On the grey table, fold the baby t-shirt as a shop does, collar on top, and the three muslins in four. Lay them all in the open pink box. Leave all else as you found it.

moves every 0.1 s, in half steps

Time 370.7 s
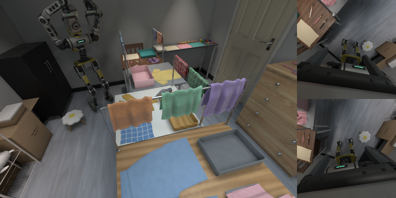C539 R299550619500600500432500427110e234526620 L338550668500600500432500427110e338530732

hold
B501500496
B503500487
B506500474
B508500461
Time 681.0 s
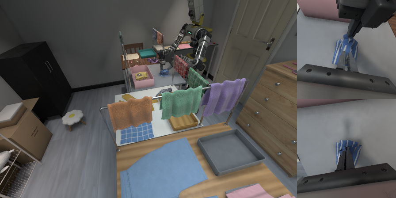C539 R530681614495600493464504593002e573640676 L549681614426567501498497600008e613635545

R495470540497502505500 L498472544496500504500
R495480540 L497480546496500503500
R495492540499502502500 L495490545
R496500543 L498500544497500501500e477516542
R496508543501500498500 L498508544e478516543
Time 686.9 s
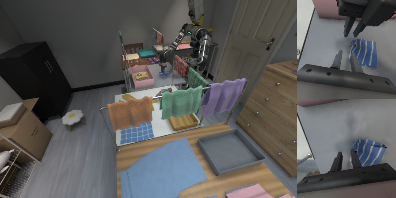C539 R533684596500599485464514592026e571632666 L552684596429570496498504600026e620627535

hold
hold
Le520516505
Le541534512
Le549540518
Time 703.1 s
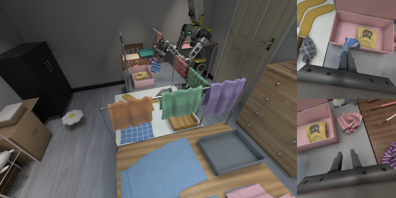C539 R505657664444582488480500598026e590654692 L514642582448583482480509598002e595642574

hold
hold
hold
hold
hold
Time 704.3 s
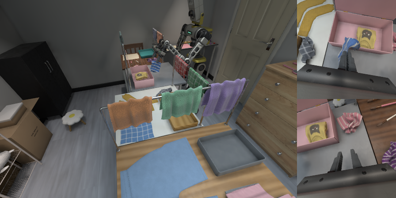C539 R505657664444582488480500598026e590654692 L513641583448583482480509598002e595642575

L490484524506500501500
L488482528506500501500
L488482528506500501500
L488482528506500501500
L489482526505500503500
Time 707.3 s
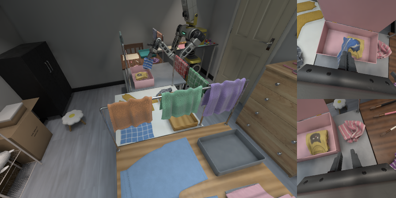C539 R488657660444582488480500598026e573654689 L492635590446584489480500598002e571639583

hold
hold
hold
hold
hold
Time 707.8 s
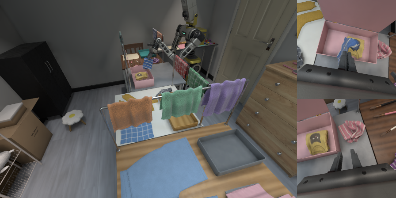C539 R488657660444582488480500598026e573654688 L492635590446584489480500598002e571639583

hold
hold
hold
hold
hold
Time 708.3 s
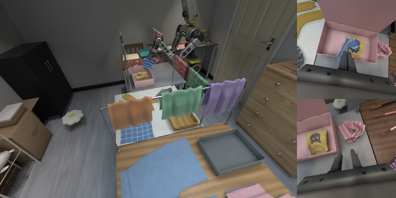C539 R488657660444582488480500598026e573654688 L492635590446584489480500598002e571639583

hold
hold
hold
hold
hold
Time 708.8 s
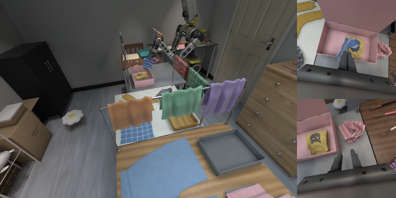C539 R488657660444582488480500598026e573654688 L492635590446584489480500598002e571639583

hold
hold
hold
L494500499503500499500
L485502499504500497500
L472506497507500495500
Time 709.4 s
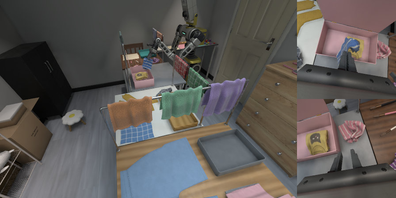C539 R488657660444582488480500598026e573654688 L490635590447584490480499598002e570638584

L462510496510500494500
L457514496512500490500
L457520496513500488500
L463526497513502491500
L472530497513502491500
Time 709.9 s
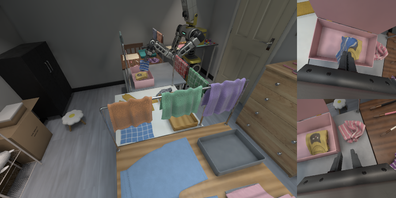C539 R488657660444582488480500598026e573654688 L479640589455590500480490598002e564631584

L477538497513502488500
L480546499513502488500
L483552498512502490500
L489554499511502492500
L495552497511502492500
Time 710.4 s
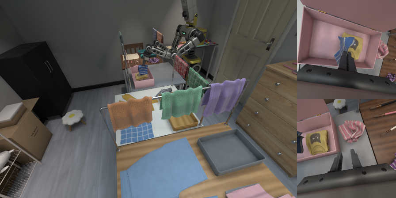C539 R488657660444582488480500598026e573654688 L474653588465593512481481596002e561627584

L499548497510502494500
L501544498507500495500
L501540498506500496500
L499528497505502498500
L501516498
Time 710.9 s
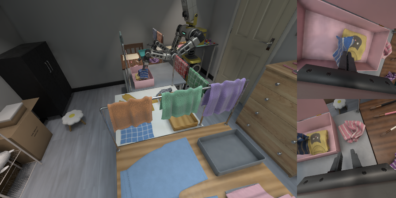C539 R488657660444582488480500598026e573654688 L474664588469593519481474595002e561627583

L500506500
hold
hold
hold
hold
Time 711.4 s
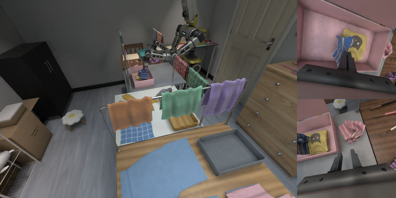C539 R488657660444582488480500598026e573654688 L474665588469593519481474595002e562628583

hold
hold
L502500496
L502502492
L503506486
L504508479
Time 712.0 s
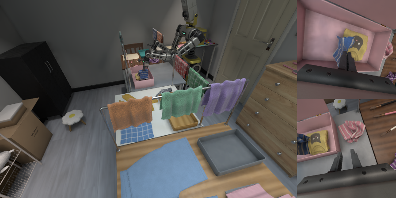C539 R488657660444582488480500598026e573654688 L474666586469593519481474595002e562628582

L506508471
L506510467
L507514463
L507516463
L507518463501498498500
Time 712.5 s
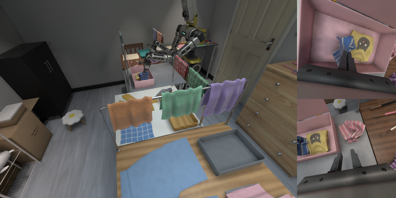C539 R488657660444582488480500598026e573654688 L476669577469593519481474595002e563629578

L506518465498496499500
L506518465497496501500
L506520465496494498500
L507522468496494498500
L506524467494494499500
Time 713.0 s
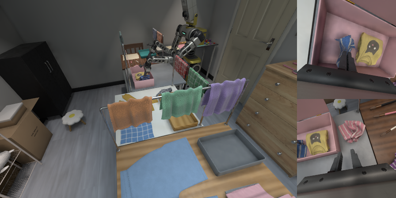C539 R488657660444582488480500598026e573654688 L478675568470594516477476594002e565630574

L507528468491494500500
L506528470489496499500
L506528471486496497500
L504528475484496496500
L504530479484496496500
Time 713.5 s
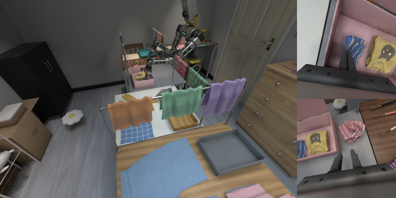C539 R488657660444582488480500598026e573654688 L480683559471596504472488595002e566631572

L504526484484496496500
L503522490486498497500
L501518494487500498500
L500512496492500498500
L501508498495498497500
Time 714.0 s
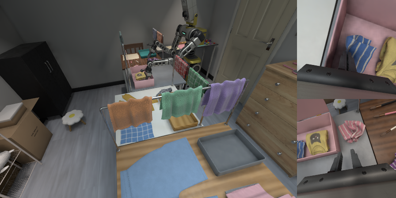C539 R488657660444582488480500598026e573654688 L480688556474596492471500596002e566631573

L500504500
hold
hold
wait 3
L502502501
hold
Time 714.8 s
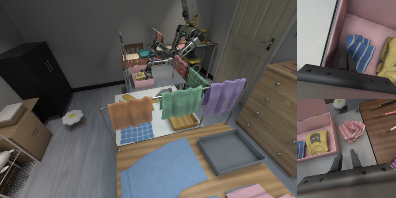C539 R488657660444582488480500598026e573654688 L481689556475596490470502595002e565630574

hold
hold
L500498500500500500524
hold
L500500500
hold
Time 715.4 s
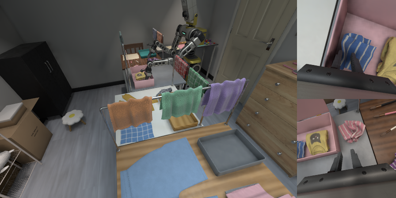C539 R488657660444582488480500598026e573654688 L481689556475596490470502595026e566631574

hold
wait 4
L500494500
L500488500499500502500
L502474501
L503462499499500502500
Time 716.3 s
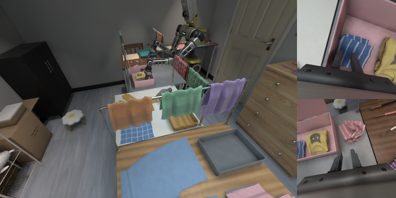C539 R488657660444582488480500598026e573654688 L481684557474596490470502595026e566632573

L500454500
L501452503500500504500
L501450507499502506500
L500454513499502506500
L496454521499502506500
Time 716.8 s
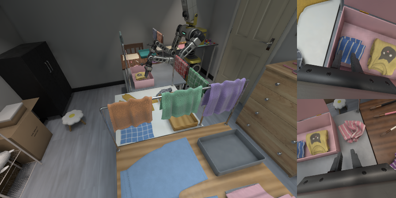C539 R488657660444582488480500598026e573654688 L481671559469594489471501596026e568633573

L498456526499502506500
L498456530498502508500
L497460532500502509500
L495470527501502507500
L495480518499502506500
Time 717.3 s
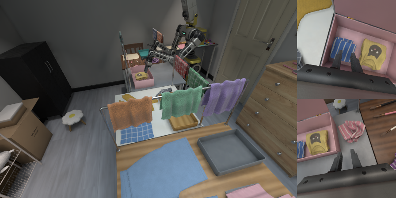C539 R488657660444582488480500598026e573654688 L480661566462592489473500596026e569635576

L497490510
hold
hold
L499496502499502502500
L500492504
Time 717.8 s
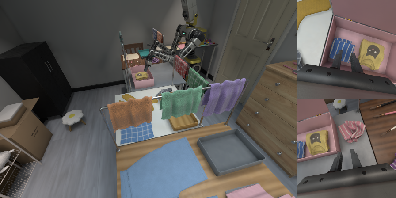C539 R488657660444582488480500598026e573654688 L479659568460591489474500597026e569635576

L499486506497504505500
L498480513497506510500
L496472516495508513500
L495464520495508515500
L494456521494510517500
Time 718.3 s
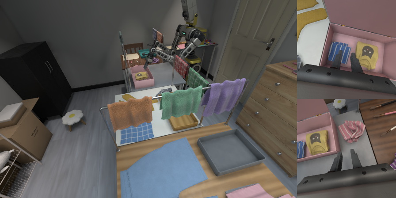C539 R488657660444582488480500598026e573654688 L479652572449585488480502598026e571637577

L494450526494512521500
L492444529493512523500
L489442530492512525500
L489442530492512525500
L489442530490510524500
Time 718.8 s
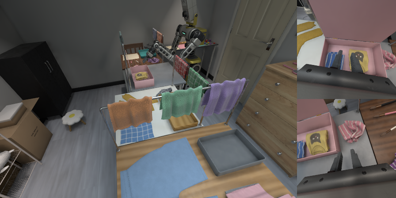C539 R488657660444582488480500598026e573654688 L476636580430571489490506599026e573639578

L489442530490510524500
L486442531493510523500
L484440528493508523500
L482440527490508524500
L478440527490508524500
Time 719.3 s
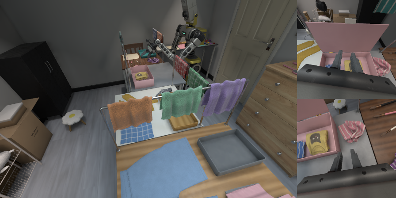C539 R488657660444582488480500598026e573654688 L472620588415552490497514599026e571638579

L476440526492506525500
L474442525492506525500
L472444524491506522500
L471444526491506522500
L471444526491506522500
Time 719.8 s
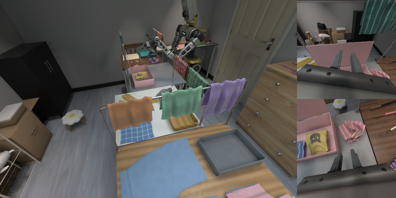C539 R488657660444582489480500598026e573654688 L464603595405531491498522598026e567635581

L469444525492504521500
L469446527493504519500
L467450526494504517500
L467450526495502515500
L464452527495502515500
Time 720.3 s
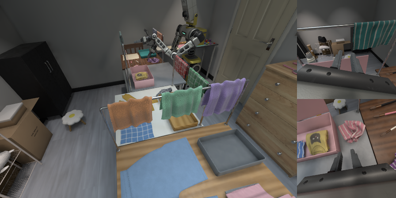C539 R488657660444582489480500598026e573654688 L455589602401515493497528596026e561627584

L461452528495502515500
L461456523495502513500
L461460523496502512500
L465466520497502510500
L471472517496500507500
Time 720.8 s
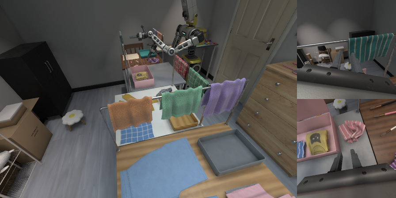C539 R488657660444582489480500598026e573654688 L444578608400503494495531595026e555617589

L476478512497500505500
L481482511
L488488505498500504500
L492494503
hold
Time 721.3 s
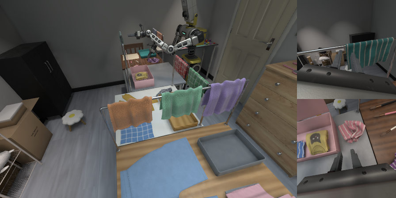C539 R488657660444582489480500598026e573654688 L440574610400500494494533594026e553612591

hold
hold
R496498500 L500500500
R480488499499498506500
R453468499499494515500e478490491
R425444498499492524500e463480481
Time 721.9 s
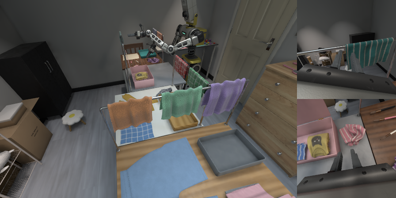C539 R482654660440579487478499598026e570653688 L440574610400500494494533594026e553612592

R400420499499490533500e449470476
R383396501502488541500e439460474
R375372504502488548500e434452471
R376352507504488554500e432444470
R385340509505490556500e437436470
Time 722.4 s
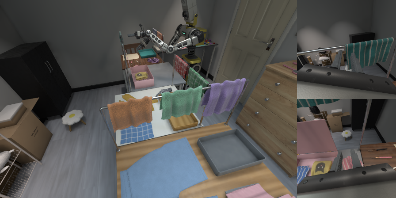C539 R451624660416550480470488595026e553641680 L440574610400500494494533594026e553612592

R400336512506494555500e443432471
R419340513505498552500e449432472
R438354511505500547500e459436475
R454374511505502538500e470444480
R470402510504504531500e479456485
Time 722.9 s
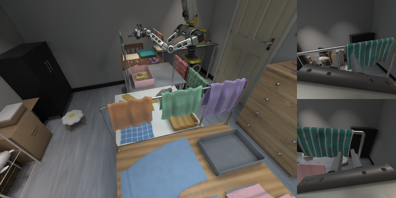C539 R430583663403510479477471593026e540623674 L440574610400500494494533594026e553612592

R483434507503502521500e488470489
R492468503
R498490499
R500498500499502502500
hold
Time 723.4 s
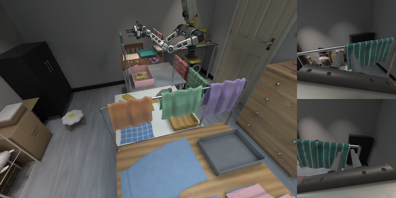C539 R428574664402500480481468593026e538618672 L440574610400500494494533594026e553612592

R502502501500500500500
B501500500
B504500500
B506500500
hold
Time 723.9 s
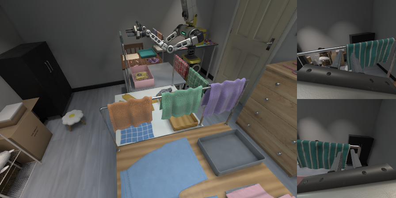C539 R427574664402500480481468593026e537619672 L439574610400500494494533594026e551612591

hold
hold
hold
hold
hold
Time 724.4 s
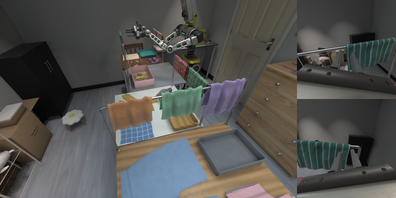C539 R426574664402500480481468593026e537619672 L439574610400500494494533594026e551612591

hold
R500500500496500498500 L500500500504500500500
R499500502492498498500 L499500502509500500500
R496500503486496497500 L498500504515500501500
R495500506480494495500 L496500504520498501500
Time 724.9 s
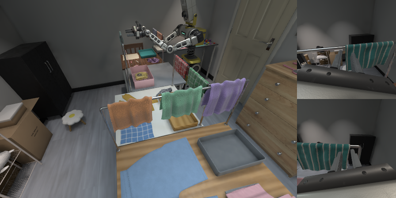C539 R426574664402500478479476595026e537618672 L438574610400500494494524597026e551612593

R491500504479494494500 L492502503521498502500e498494508
R489502504478494495500 L489500504523498503500e496488500
R487500500478494495500 L487500500521498502500e495486502
R484500501480494495500 L484498501520500501500e494482504
R482500500484496496500 L483500503518500500500e494478504
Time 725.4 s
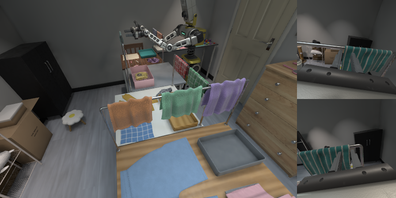C539 R422574665404500472472496596026e535615672 L435574611400500492492504600026e550608594

R481500497486496497500 L481500502515498501500e494476504
R479502496488496496500 L479500498513498502500
R477500497492498498500 L478500500508500502500
R477498497 L477500502506500501500
R478500495498500499500 L478500500
